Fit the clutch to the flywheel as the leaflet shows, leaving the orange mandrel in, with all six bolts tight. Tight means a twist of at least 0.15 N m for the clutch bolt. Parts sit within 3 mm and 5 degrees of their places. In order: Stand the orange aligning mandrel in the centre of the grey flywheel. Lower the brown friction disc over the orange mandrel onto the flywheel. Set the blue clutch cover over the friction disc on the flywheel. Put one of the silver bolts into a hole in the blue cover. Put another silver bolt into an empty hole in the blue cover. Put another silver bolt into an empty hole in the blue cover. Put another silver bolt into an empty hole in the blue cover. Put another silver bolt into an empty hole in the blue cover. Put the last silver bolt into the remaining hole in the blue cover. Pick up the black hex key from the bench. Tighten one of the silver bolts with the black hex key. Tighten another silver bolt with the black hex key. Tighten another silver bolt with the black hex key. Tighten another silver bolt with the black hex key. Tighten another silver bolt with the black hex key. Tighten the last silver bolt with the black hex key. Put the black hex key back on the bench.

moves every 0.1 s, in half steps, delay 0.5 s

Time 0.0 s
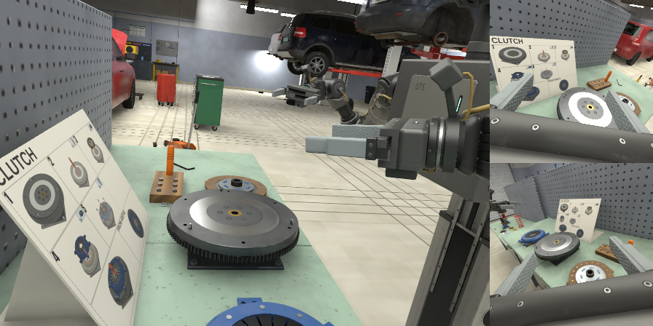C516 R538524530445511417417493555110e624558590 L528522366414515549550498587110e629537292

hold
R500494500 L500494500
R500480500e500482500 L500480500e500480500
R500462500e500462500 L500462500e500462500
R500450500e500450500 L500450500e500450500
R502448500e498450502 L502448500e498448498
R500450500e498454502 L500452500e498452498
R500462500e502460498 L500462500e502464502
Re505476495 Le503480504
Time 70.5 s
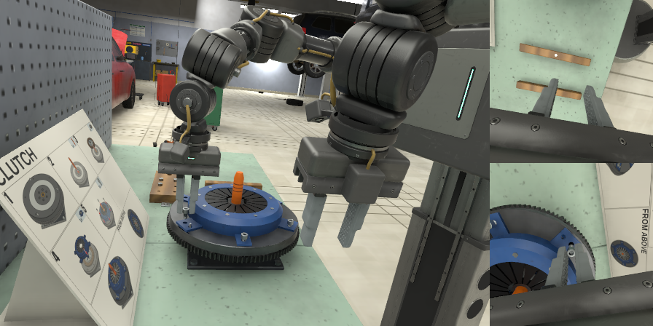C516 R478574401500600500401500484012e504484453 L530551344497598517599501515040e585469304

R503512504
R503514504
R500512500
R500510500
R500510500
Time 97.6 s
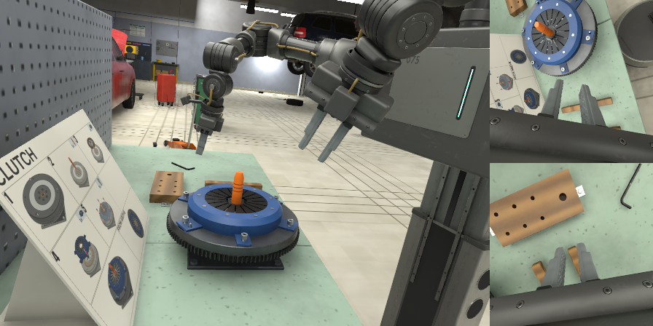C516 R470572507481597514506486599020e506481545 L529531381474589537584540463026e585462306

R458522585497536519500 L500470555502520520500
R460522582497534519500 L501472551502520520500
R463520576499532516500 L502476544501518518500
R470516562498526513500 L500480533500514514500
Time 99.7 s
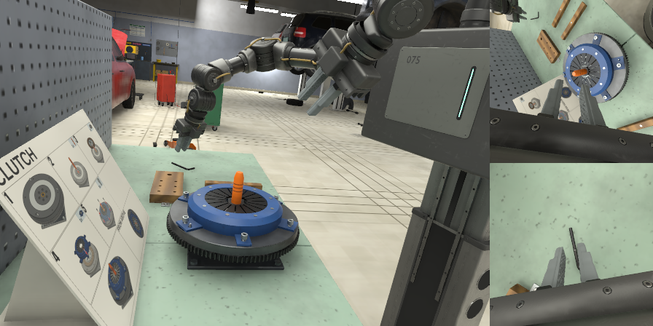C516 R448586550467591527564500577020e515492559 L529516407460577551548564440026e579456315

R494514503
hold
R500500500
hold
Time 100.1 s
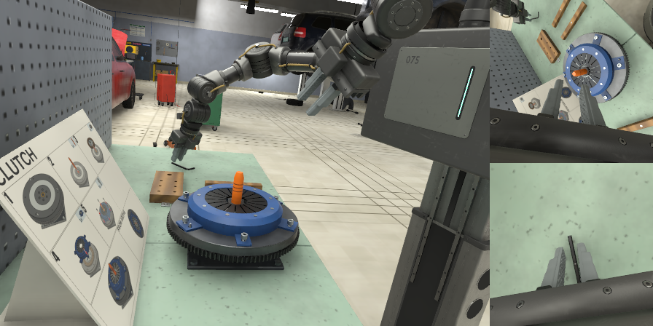C516 R444597553468591527564500577020e512498556 L529516407460577551548564440026e579456315

hold
R500500500500500500480
hold
hold
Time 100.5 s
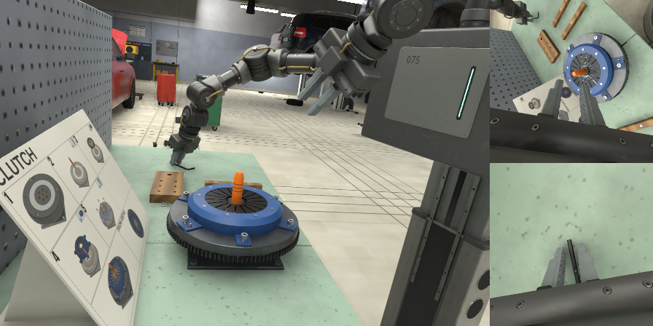C516 R443600554467591527564500577019e511500554 L529516407460577551548564440026e579456315

hold
hold
hold
R500492500
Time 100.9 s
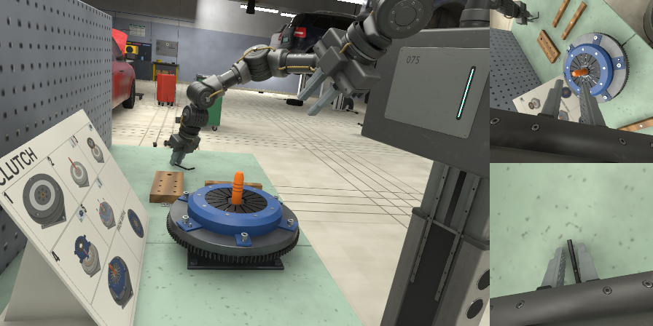C516 R443600554467591527564500577020e511500554 L529516407460577551548564440026e579456315

R502480500
R510462500498498498500
R525452502495492497500
R543438500491486494500
R559422498486480490500
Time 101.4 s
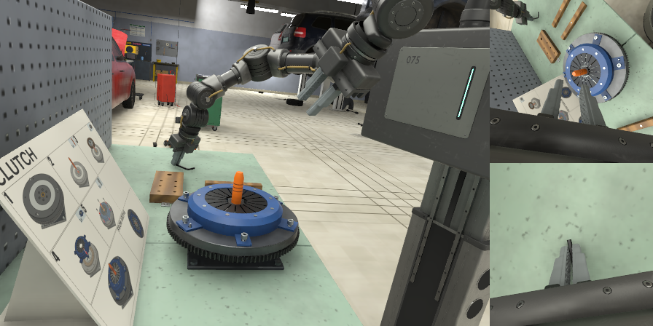C516 R443600554467591527564500577006e511500554 L529516407460577551548564440026e579456315

R567412486482478491500
R571410465480474489500
R564420440480472491500
R556434415480472491500
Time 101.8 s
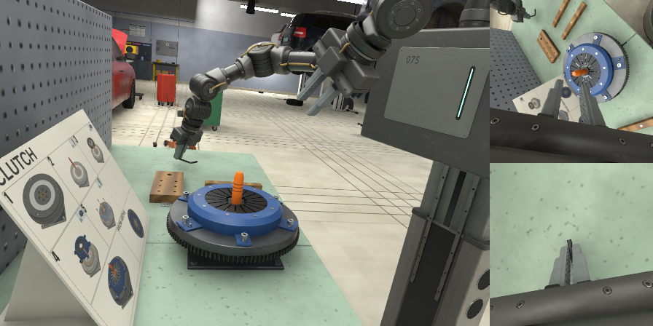C516 R446592554468591524561501579006e514496558 L529516407460577551548564440026e579456315

R546446396481474493500
R541454387481476493500
R530458383481476493500
R515460381481474493500e469476475
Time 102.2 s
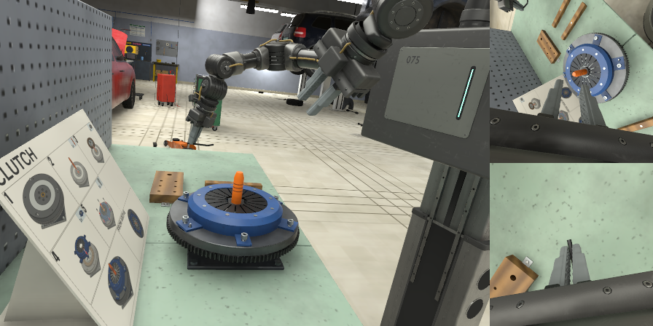C516 R459575550471595508548508588006e528491572 L529516407460577551548564440026e579456315

R503460378479474496500e462472468
R494460377479474496500
R494460375481476495500
R497462379481476495500
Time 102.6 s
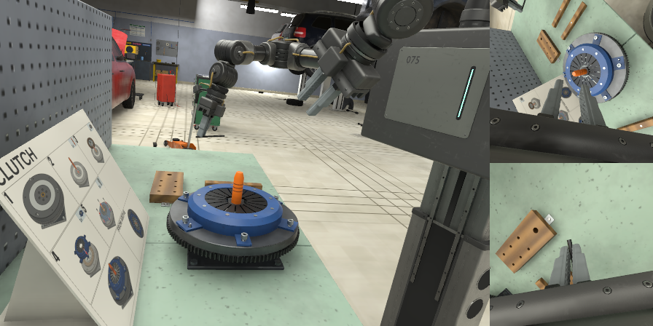C516 R468565530474596491532517593006e532490575 L529516407460577551548564440026e579456315

R503462380481478497500
R509464381481478497500
R515462379482480499500e463480452
R519464381482480501500e468482457
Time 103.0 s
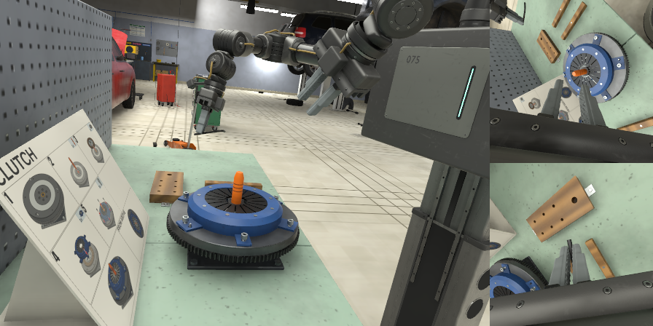C516 R469557506481595474516529594006e525485569 L529516407460577551548564440026e579456315

R526464382480482504500e472484458
R530464383480482504500e473490460
R536462386480482504500
R541464389480482504500
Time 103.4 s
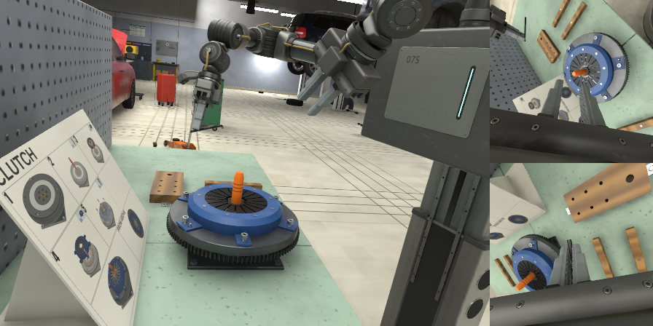C516 R470549482488591460503541591006e516481559 L529516407460577551548564440026e579456315

R547464390480482504500
R552464391478482504500
R559462396478482504500
R564462403480482504500e480494455
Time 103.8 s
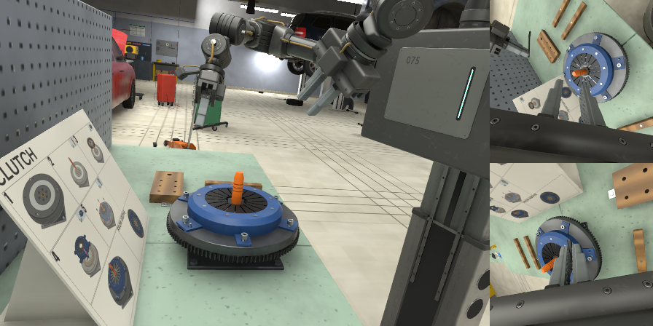C516 R475542458492585447490552585006e510478550 L529516407460577551548564440026e579456315

R574462412480480504500e482494458 L497502505
R579464419479480506500e485500460 L490506512
R574472428478482504500e484512468 L483516519
R562484436480484504500e484516466 L478528526
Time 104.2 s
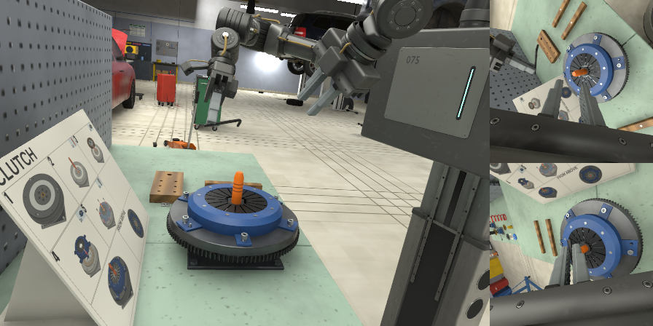C516 R485535436497577436479562575006e504478541 L529516407460577551548564440026e579456315

R543496444484486503500e484520466 L478534526
R524508453489490504500e486522468 L482532522
R508510466492494501500e490518479 L488520514
R503508483
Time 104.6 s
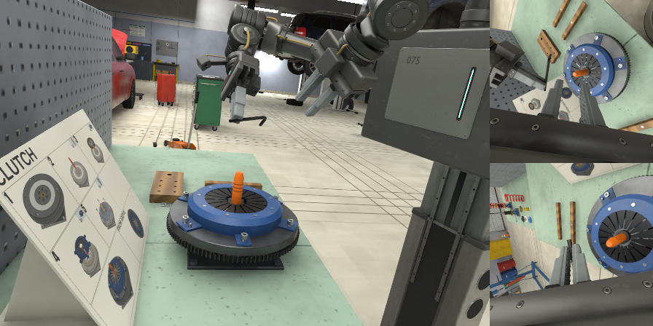C516 R499527418504567426467571562006e500477533 L528517408460577551548564440026e578457315

R501502496498500500500 L500502502
hold
hold
B500500499
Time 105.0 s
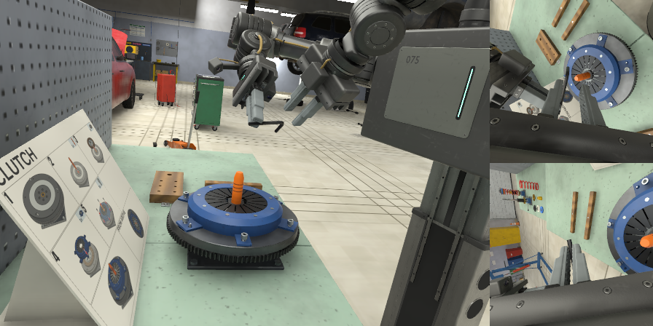C516 R507527407509560420460576552006e497481525 L523523413461577551548564440026e572460320

B500500492
B501500477
R501500504 B502500460
L499500506 B502500445
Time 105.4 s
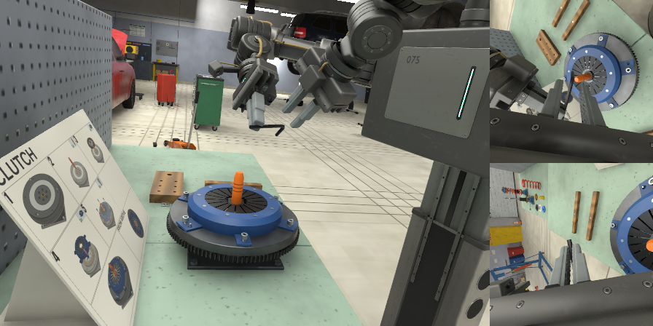C516 R507528406510558419460576551006e496482524 L523524414460577551548564440026e570461321

R497500509 B502500436
B502500430
L502498502 B502500427
R502498500 B502500429
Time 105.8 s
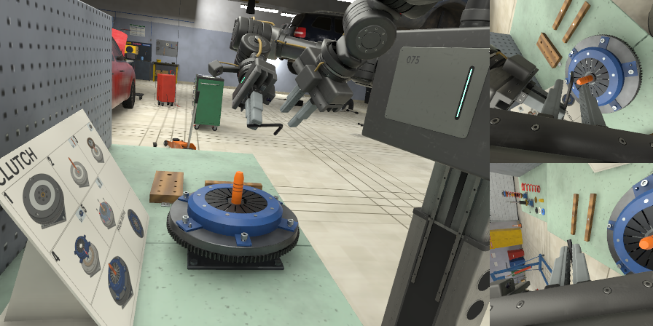C516 R506528410506559419462576552006e498482527 L522524417462576552545565438026e567461322

B502500436
B502500447
R500500498 L500500498 B501500461
B500500477
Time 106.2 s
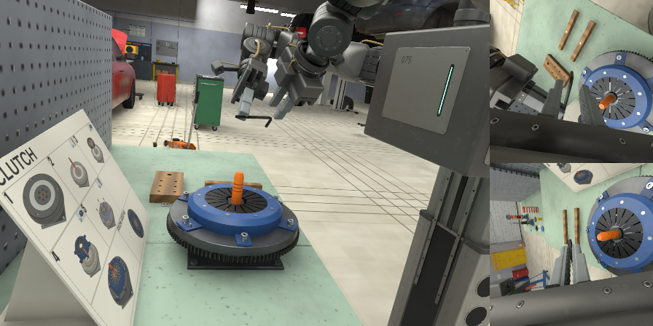C516 R500528435491558419473577558006e514482549 L517524438473577558533564431026e545461335

R501500492
L501500494
hold
L500500498
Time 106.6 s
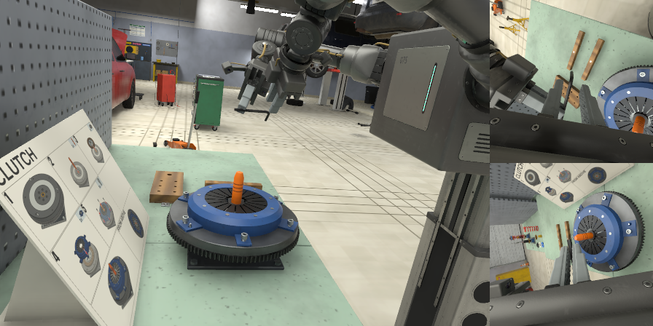C516 R499528457477558422483577562006e534482568 L517524458483577562521564426026e526461352

hold
hold
hold
hold
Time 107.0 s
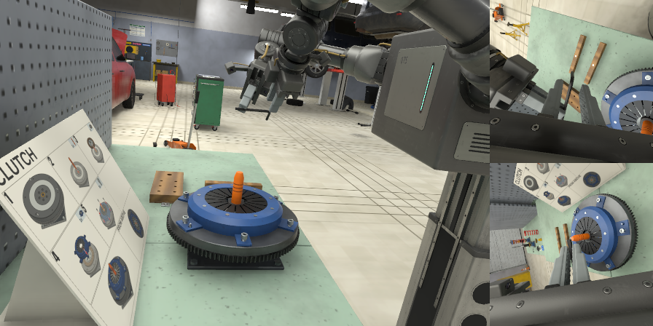C516 R500528459475558423485576563006e539482571 L518524460485577562519564426026e522461356

L499508504
L496516513
L495522519
L496522521500502500500
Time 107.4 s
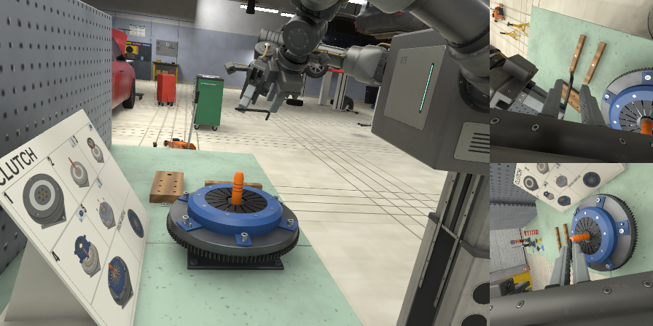C516 R500528459475558423485576563006e539482571 L518524460485577562519564426026e522461356

L495522517
L497520515
L497512509
hold
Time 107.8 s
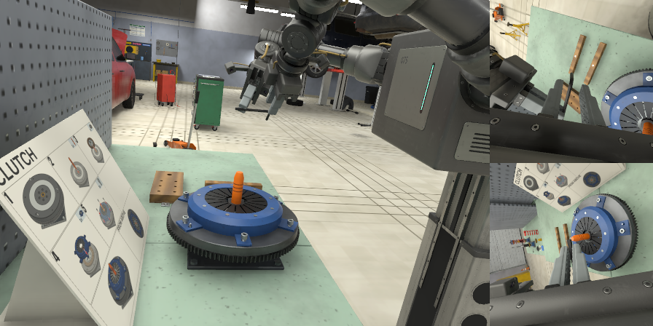C516 R500528459475558423485576563006e539482571 L517526461485577562519564426026e521462357

hold
hold
L500500500500500500474
L500500500
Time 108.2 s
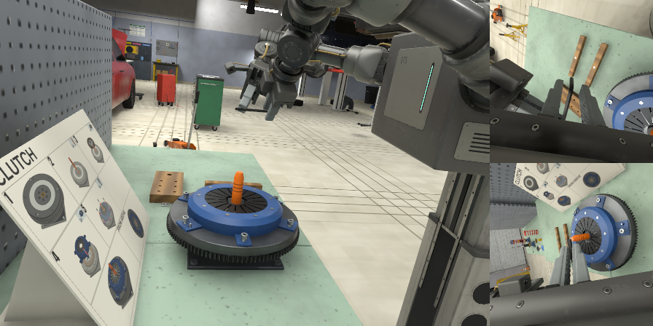C516 R500528459475558423485576563006e539482571 L516530465486577563518564425026e519466361

hold
hold
hold
hold
hold
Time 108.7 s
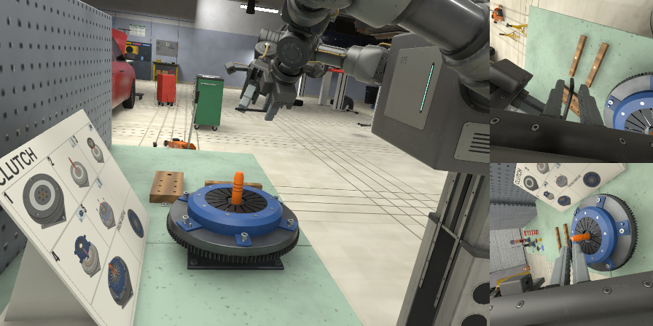C516 R500528459475558423485576563006e539482571 L516530465485577563518564426015e519466361

hold
R500500500500500500518
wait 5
R504492509
R509482525
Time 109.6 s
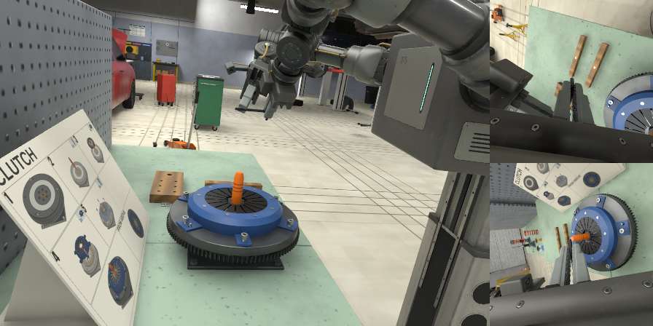C516 R500528459475558423485576563009e539482571 L516530465486577563518564426005e519466361

R511472551
R513472573
R509478594 L504502497500498498500
R503490607 L504508491495492495500
R498498616e585506564 L507518481490486492500
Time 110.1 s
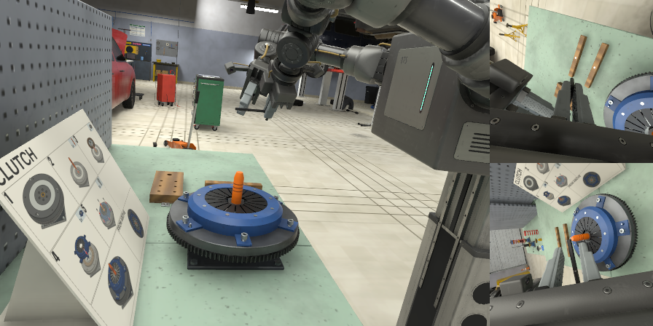C516 R500528460475558423485576563024e539482572 L516530465486577563518564426005e519466361

R496502616 L511526472485480486500
R498502616 L514532465483474483500
R498504612 L516534463481472483500
R499502598 L516534463481472483500
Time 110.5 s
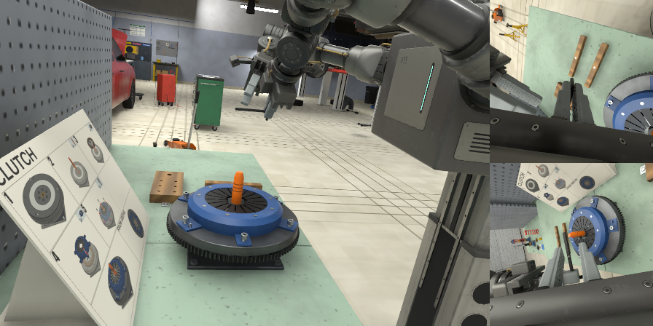C516 R502523473475558423485576563024e550481582 L516531465486577563519564426005e519466361

R499502575 L515534461480472481500
R498500545 L515534461480472481500
R499500518 L517534460480472481500
L517534460480472481500
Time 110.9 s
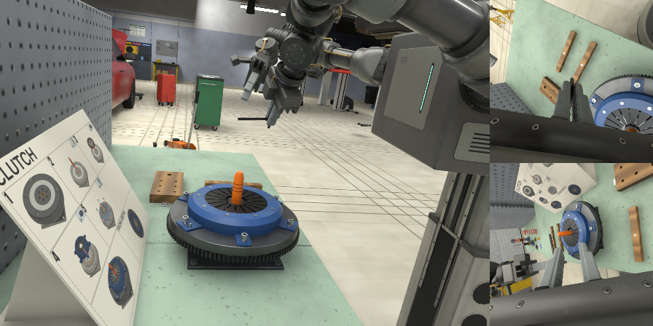C516 R502523497475558423485577562024e566483593 L518535460485583554534555424005e519464363

R500500498 L517534460480472481500
L516536465481472483500
L513538469479470485500e495504529
L510540476479470487500e497502539
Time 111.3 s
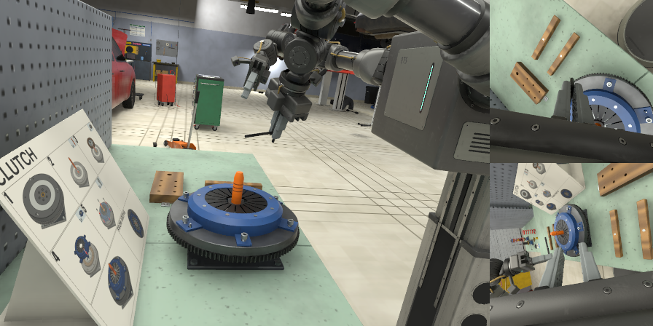C516 R501523513475558422485577562024e575485598 L522542452487591539555540426005e519462367

L505542483480470489500e493512542
L503546485478470490500e492520548
L500546488478472492500
L499544492483478495500
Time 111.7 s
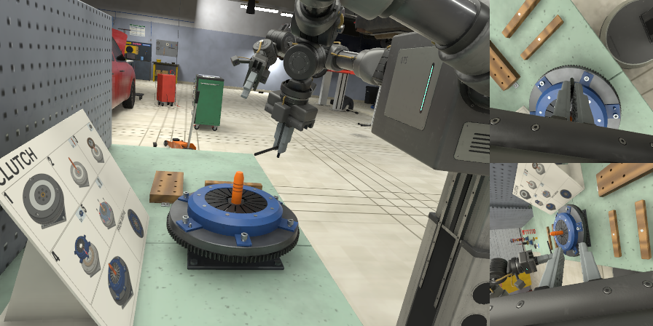C516 R501523513475558423485576563024e575485598 L525549444493597525573522435005e519463371

L499544494489486498500
L502536498496492499500
L500522498
L500510500
